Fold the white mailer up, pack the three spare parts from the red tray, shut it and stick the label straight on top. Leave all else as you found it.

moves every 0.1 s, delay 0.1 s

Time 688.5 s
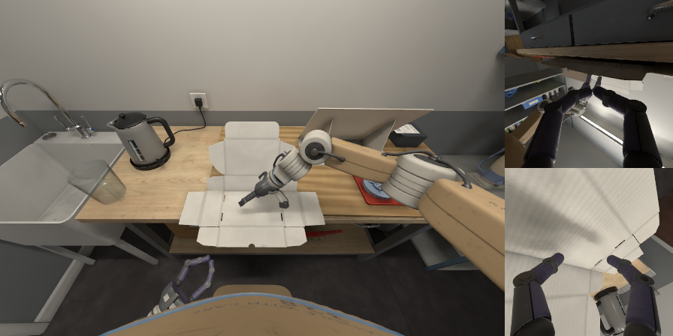C548 R499634329449586508428463442064t500456646i500536647e582567298 L471644280564500577423500564007t500517644i500494645e392602225 E500548

R504501502493517503500t500509500i500497500 L522505499t500482493i500523486
R503502502493516503500t500504500i500492499 L522505499t500474487i500533476
R502505502495512502500i500499500 L522506503t500480489i500526480e518510507
R502509500t500506499i500493499 L522508509t500488493i500518488e519510510
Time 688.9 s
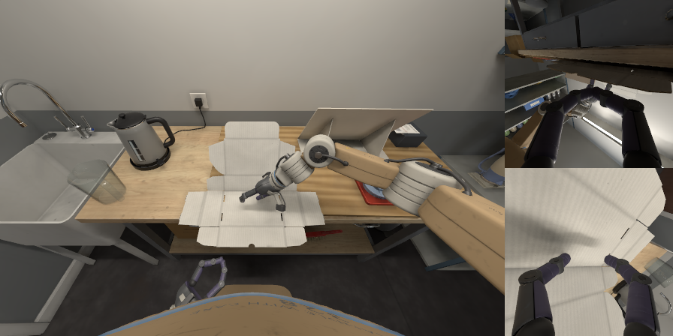C548 R500635331448585511419455463051t500463646i500530646e583571297 L480647281564500577423500564000t500511642i500500641e399606226 E500548

R501511499t500504500i500503500 L522509514t500494497i500509495e520509508
R501511499 L522509514t500501500i500501500e521508507
R500507498 L516506509t500507502i500492504
R500504498
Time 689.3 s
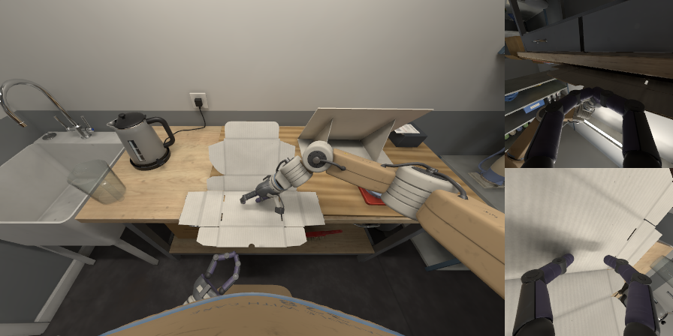C548 R500639331448585512418455464046t500469645i500532646e582572296 L488650286564499577423500564000t500513643i500499642e406609228 E500548

Rt500496501 Lt500503501i500495502
Rt500495501 L500499499t500489495i500515491
Rt500494501 L500499499t500477489i500529480
Rt500493502 Lt500477488i500530478
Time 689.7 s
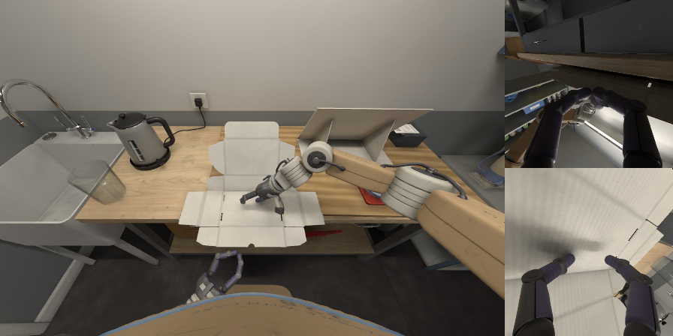C548 R500639331449585512418456463047t500470645i500533646e582572296 L489651287564500577423500564000t500512642i500500641e408610229 E500548

Rt500493502 Lt500485493i500521486
Rt500492502 Lt500492496i500513492
Rt500492502 Lt500498499i500504498
Rt500491502 Lt500505502i500495503
Lt500507502i500492504
Rt500490502 Lt500505502
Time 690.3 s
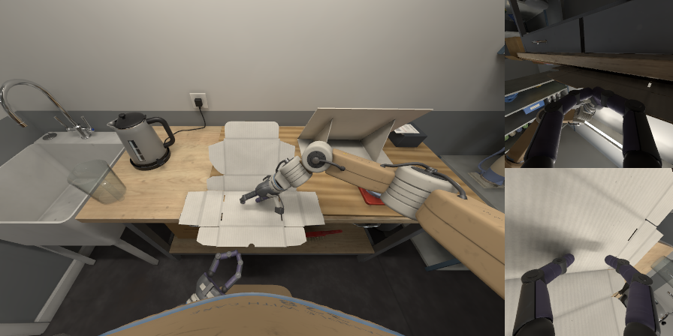C548 R500639331449585512418456463048t500469645i500533646e582572296 L489651287564500577423500564000t500514643i500498643e408610229 E500548

Lt500491496i500512493
Rt500490502 Lt500478490i500528481
Rt500489502 Lt500476487i500532477
L501499501t500483491i500523484
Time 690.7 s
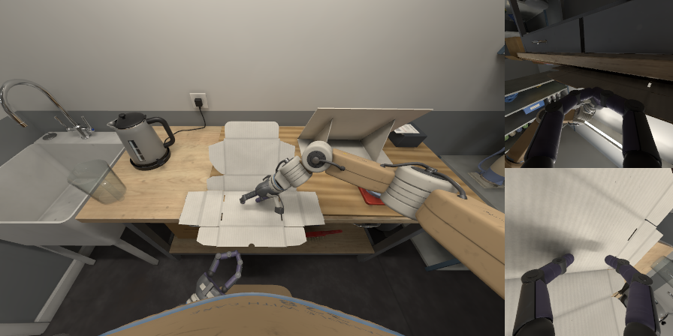C548 R500639331449585512418456463048t500469646i500533646e582572296 L489651287564500577423500564000t500511642i500500641e408610229 E500548

Rt500489502 L506498507t500490495i500514491
Rt500488502 L511497514t500497498i500506497
L513497517t500503501i500497502
L511497515499500499500t500507502i500492504
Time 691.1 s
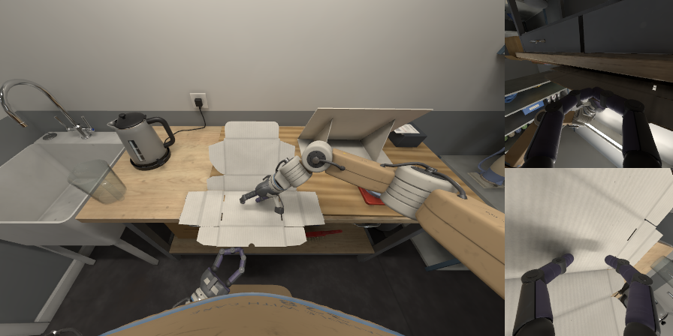C548 R500639331449585512418456464049t500468646i500533646e582572296 L493650292564500577423500564000t500513642i500500642e410611232 E500548

Rt500488502 L507494509493500495500
Rt500487502 L502490503487500491500t500497499i500503498
L500489500484501489500t500483493i500521487
L499489499484501489500t500474487i500533476
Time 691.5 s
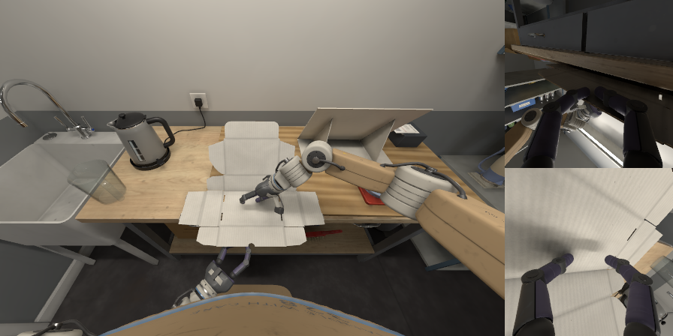C548 R500639331449585512418456464049t500468646i500533646e582572296 L495647294564505576424519563000t500512642i500499642e407609234 E500548

L499488500484500489500t500480489i500528480
Rt500487501 L500488501484499488500t500488494i500519488
L499488501485499488500t500494497i500511494
Rt500486501 L499489502486500487500t500501500i500502500
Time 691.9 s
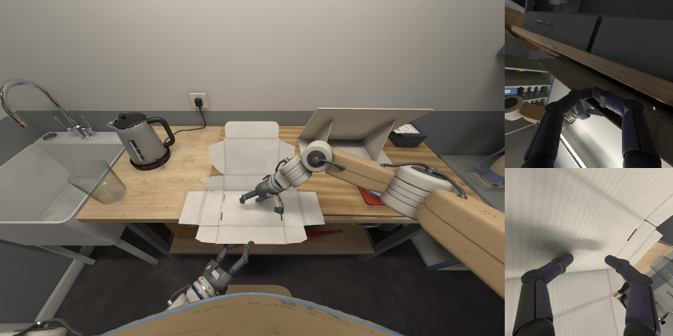C548 R500638331449585512418456463049t500468646i500533646e582572296 L495643295565512575430545555000t500511642i500500641e402607234 E500548

L500490504487499486500t500508502i500493504
Rt500486502 L499490505487499485500
L499490506487499485500
L500490506487498485500t500490496i500511493
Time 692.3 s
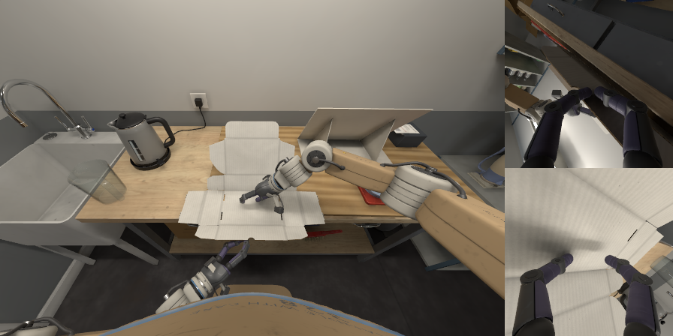C548 R500638331449585513418456463049t500467645i500533646e582572297 L494641296567513573439566544005t500518644i500496644e400606235 E500548

Rt500487502 L501490506487498485500t500478490i500526482
L500491506488498485500t500475488i500530478e497498505
L499490506487498485500t500483491i500522485
R502505497t500488502 L499491507487498486500t500490495i500514492
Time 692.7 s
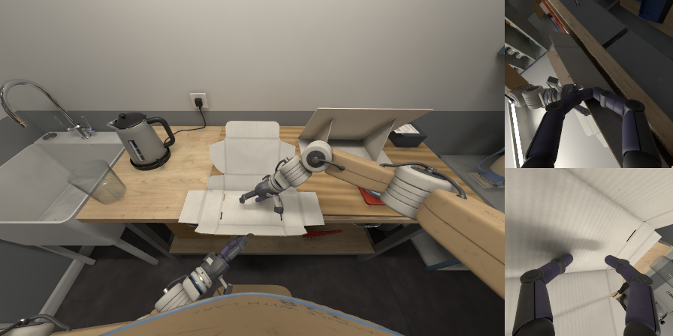C548 R499639331448585512418456463050t500467646i500533646e582572296 L495637298568512572455585528000t500511642i500501640e398606235 E500548

L499492509486497488500t500496498i500505498
L500492510485496489500t500503501i500496502
L500492512484495490500t500506502i500491504
Rt500489501 L500493513484495490500
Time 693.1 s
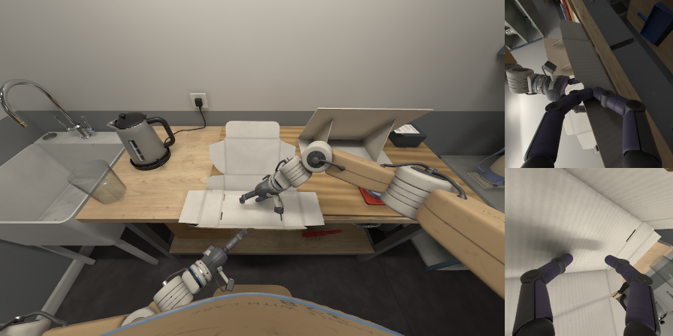C548 R499639331448585513418456463050t500467646i500533646e582572296 L495635301567516572470595506000t500514643i500500641e397605236 E500548

L500493513484495490500t500497499i500501500
L501493512484495490500t500484493i500517490
L500495512483495492500t500475487i500528479
Rt500489502 L500498513482496494500t500482491i500522485
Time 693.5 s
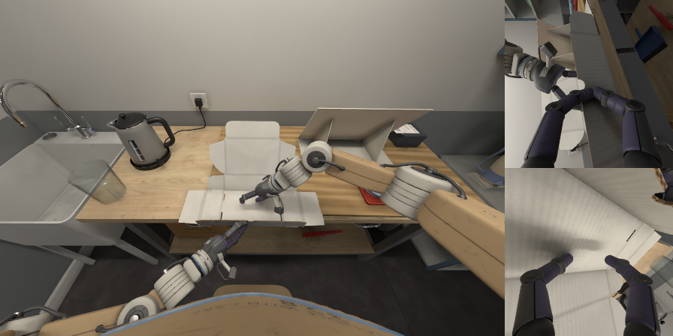C548 R499639331448585513418456463050t500467646i500533646e582572296 L495632306565526571486596478000t500512642i500502640e397605239 E500548

L500498514482496495500t500489495i500513493
Rt500490502 L500499515481496495500t500496498i500504498
L500501515481496495500t500502501i500495503
L500503514482496495500t500499500i500500501e498493524
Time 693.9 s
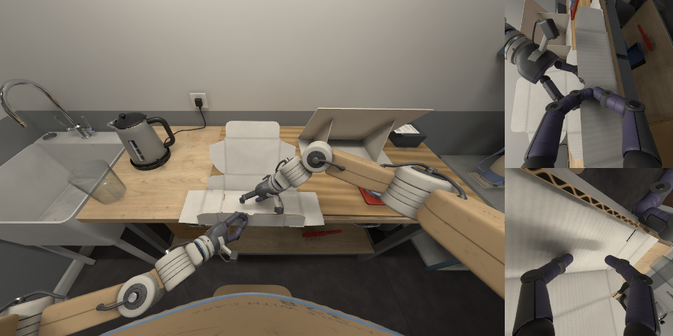C548 R500639331448585513418456463049t500467646i500533646e582572296 L495633312564540566496587452000t500513643i500500641e396603246 E500548

L500504514482496495500t500488495i500515492
Rt500490501 L498502510483496495500t500478488i500528480
L487492497489497497500
L476482483t500478488i500526481
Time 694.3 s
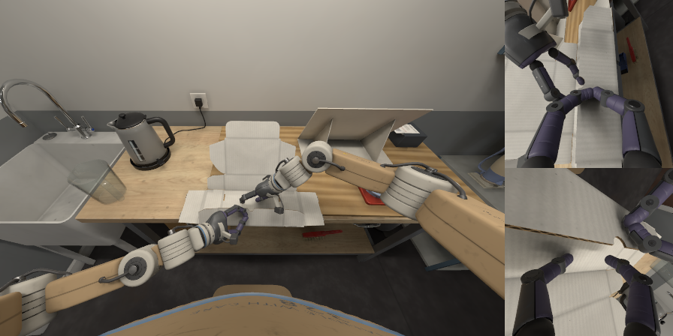C548 R500639331448585513418456463049t500468646i500533646e582572296 L494633314564549559504575434000t500512643i500502641e395601252 E500548

L471478474t500478489
L473479475
L485487485i500526482
Lt500479489i500525483
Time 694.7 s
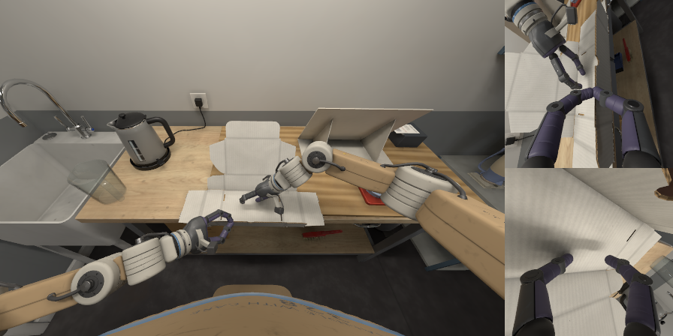C548 R500639331448585513418456463049t500467645i500533646e583572296 L482625305564550559504574433000t500511643i500501641e382593246 E500548

L501499499t500486493i500518489
Lt500492497i500510495
Rt500490502 Lt500499500i500501500
Lt500504501i500494503
Li500494503
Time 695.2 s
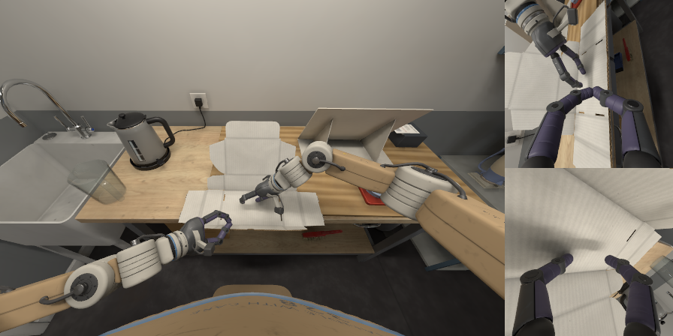C548 R500639331448585513418456463049t500467645i500533646e583572296 L482625305564550559504574433000t500512644i500500642e382593245 E500548

Lt500501500i500497501
Lt500489495i500514491
Lt500478489i500529480
Lt500478488i500529479
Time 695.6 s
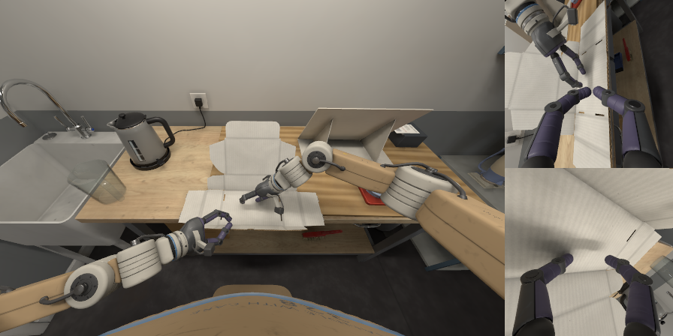C548 R500639331448585513418456463049t500467646i500533646e583572296 L482625305564550559504574433000t500511643i500500642e382593245 E500548

Lt500486493i500519488
Lt500493496i500511494
Lt500500499i500501499
Lt500506501i500493503
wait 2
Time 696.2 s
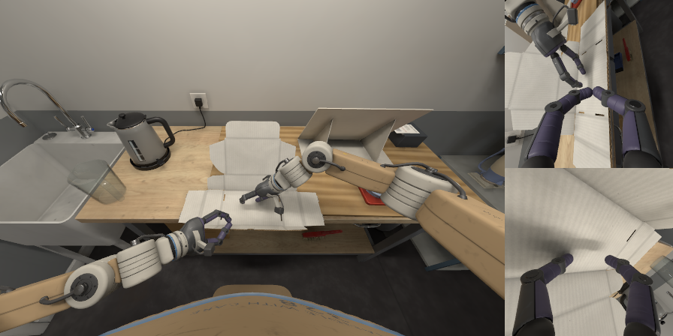C548 R500639331448585513418456463049t500467646i500533646e583572296 L482625305564550559504574433003t500516644i500496644e382593245 E500548

Lt500490496i500513493
Lt500479490i500528481
Lt500476488i500531477
Lt500483492i500523484
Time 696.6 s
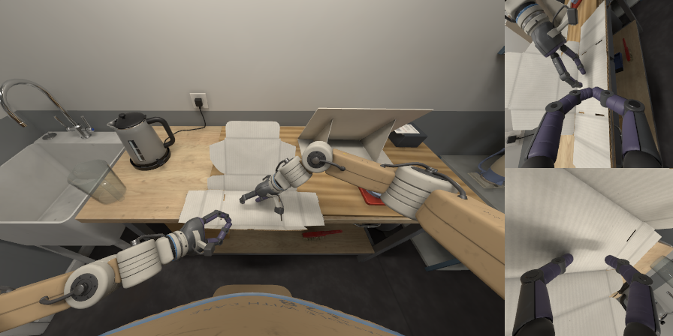C548 R500639331448585513418456463049t500467646i500533646e583572296 L482625305564550559504574433000t500511642i500500641e382593245 E500548

Lt500490495i500515491
Lt500497498i500507497
Lt500503501i500498502
Lt500506502i500493503
Lt500505502i500493503
Lt500499500i500501500
Lt500486494i500518489
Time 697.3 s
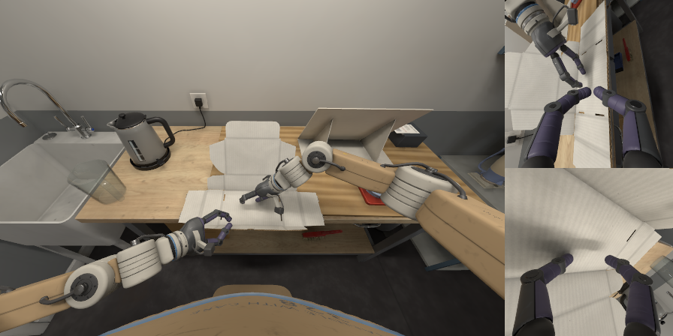C548 R500639331448585513418456463049t500467646i500533646e583572296 L482625305564550559504574433006t500517644i500494645e382593245 E500548

Rt500491502 Lt500476488i500532478
Lt500479488i500528478
Lt500485492i500521486
Lt500492496i500512493
Rt500490502 Lt500499499i500503498
Lt500505502i500494503
Lt500506502i500492503
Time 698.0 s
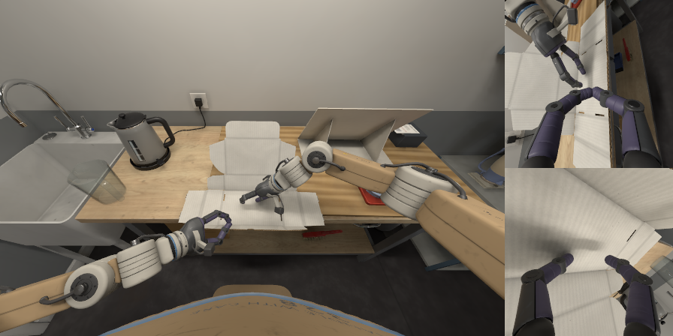C548 R500639331448585513418456463049t500468646i500533646e583572296 L482625305564550559504574433000t500512643i500500642e382593245 E500548

Lt500504501i500495502
Lt500490495i500513492
Rt500490501 Lt500478489i500529481
Lt500477488i500530478
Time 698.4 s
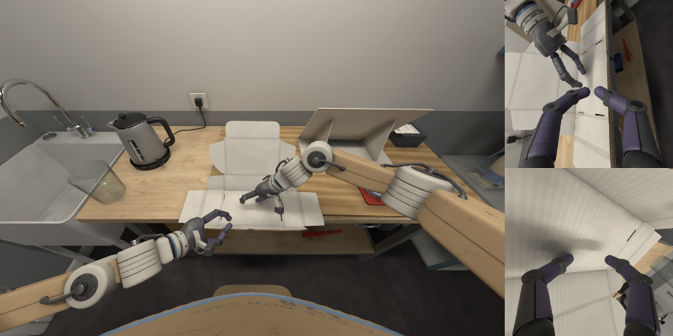C548 R500639331449585513418456463049t500468646i500533646e583572296 L482625305564550559504574433000t500512642i500500641e382593245 E500548

Lt500484492i500522485
Lt500491496i500514493
Lt500497499i500505498
Lt500504501i500496502
Lt500507502i500492504
Li500493503
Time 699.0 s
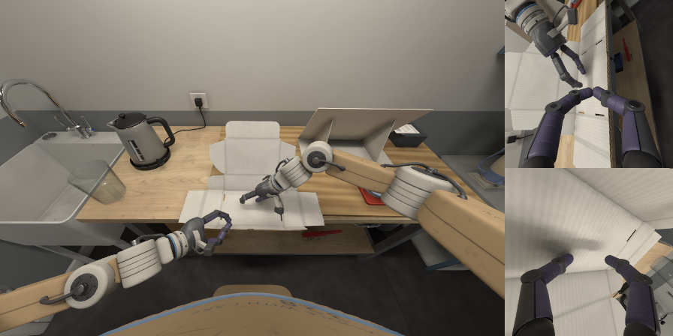C548 R500639331448585513418456463049t500468646i500533646e583572296 L482625305564550559504574433000t500514643i500498642e382593245 E500548

Lt500498500i500503499
Lt500484494i500521488
Lt500475487i500533476
Lt500479488i500527479
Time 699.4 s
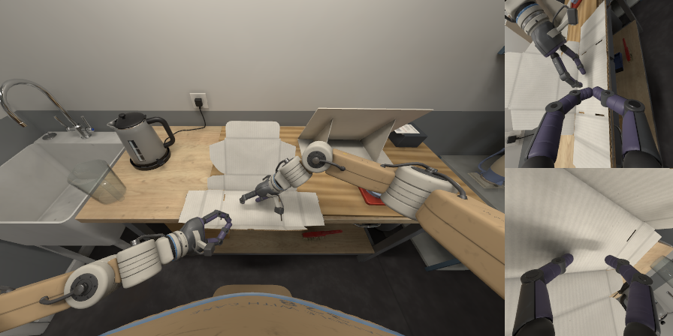C548 R500639331448585513418456463049t500468646i500533646e583572296 L482625305564550559504574433000t500512643i500500642e382593245 E500548

Lt500486492i500519487
Lt500493496i500511494
Lt500499499i500502499
Lt500506502i500492504
Lt500506502i500491504
Li500493503
Lt500491497i500511494
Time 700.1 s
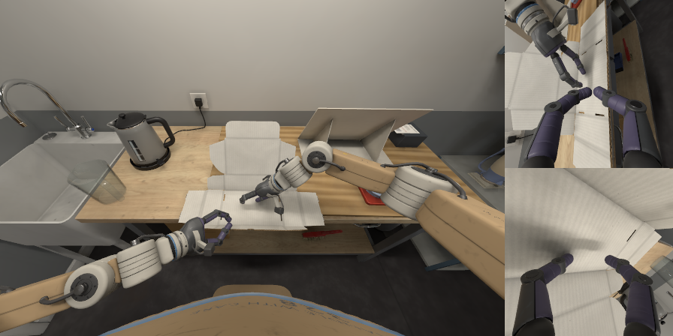C548 R500639331448585513418456463049t500468646i500533646e583572296 L482625305564550559504574433004t500516644i500495644e382593245 E500548

Lt500479490i500528482
Lt500475487i500532476
Lt500483491i500523484
Lt500489495i500515491
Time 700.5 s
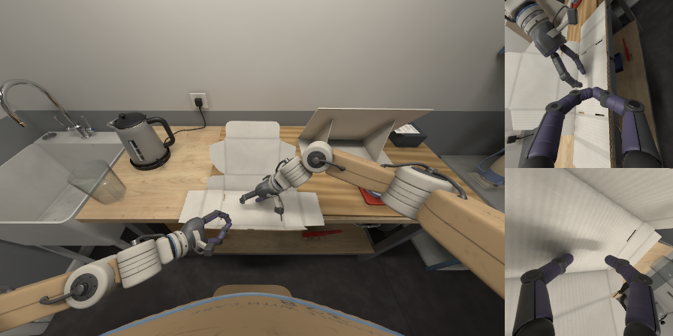C548 R500639331448585513418456463049t500468646i500533646e583572296 L482625305564550559504574433000t500511642i500500641e382593245 E500548

Lt500496498i500507497
Lt500503501i500497502
Lt500507502i500492504
hold
Lt500498499i500502499
Lt500484494i500520488
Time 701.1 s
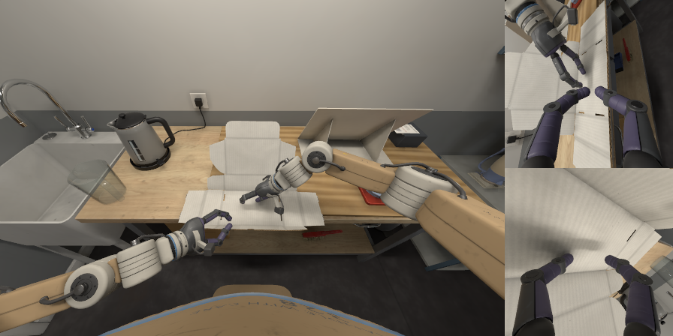C548 R500639331448585513418456463049t500468646i500533646e583572296 L482625305564550559504574433007t500518644i500494645e382593245 E500548

Lt500475487i500533476
Lt500480489i500527480
Lt500488494i500518488
Lt500494497i500509494
Lt500501500i500501500
Lt500507503i500492504
Lt500506502
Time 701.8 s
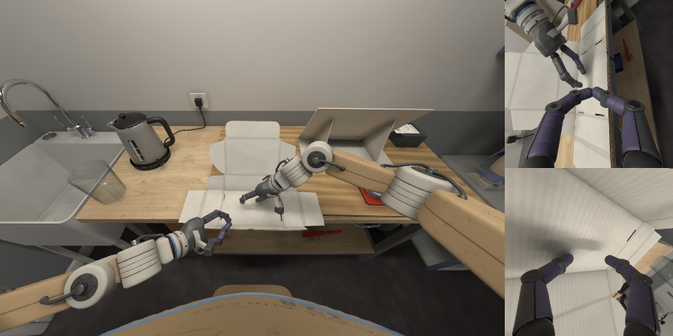C548 R500639331448585513418456463049t500468646i500533646e583572296 L482625305564550559504574433000t500512642i500500642e382593245 E500548

Lt500502501i500496502
Rt500490501 Lt500488495i500516491
Lt500477489i500530480
Lt500477488i500531478
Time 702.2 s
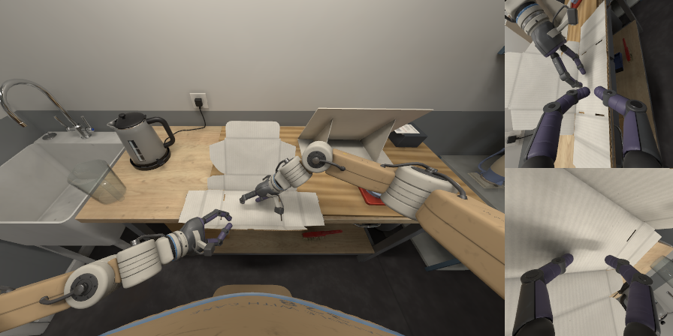C548 R500639331448585513418456463049t500468645i500533646e583572296 L482625305564550559504574433000t500512642i500500642e382593245 E500548

Lt500484491i500523484
Rt500490502 Lt500490495i500514491
Lt500497498i500506497
Lt500504501i500496502
Lt500506502i500493503
Lt500505502i500493503
